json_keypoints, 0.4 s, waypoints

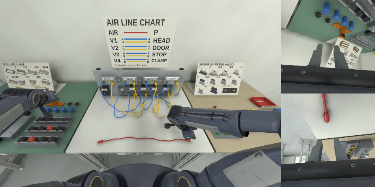R 291 -301 88, -5 -60 -80, 100 -8 -1, 25. L 423 497 242, 61 40 -69, -57 82 -2, 25. Base. Camera 55 0 626, 74 -1 -67, -1 -100 0
{"right": {"points": [297.7, -228.5, 183.9, 268.7, -298.8, 88.4, 313.6, -302.5, 88.1]}, "left": {"points": [350.6, 448.9, 324.9, 410.5, 515.6, 242.0, 436.0, 478.4, 242.8]}, "base": [0.0, 0.0, 0.000]}

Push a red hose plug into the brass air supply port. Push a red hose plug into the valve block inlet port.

{"right": {"points": [297.1, -228.7, 162.7, 268.6, -298.8, 66.9, 313.5, -302.4, 66.7]}, "left": {"points": [318.9, 312.9, 277.3, 341.7, 393.4, 188.3, 381.1, 371.5, 190.0]}}
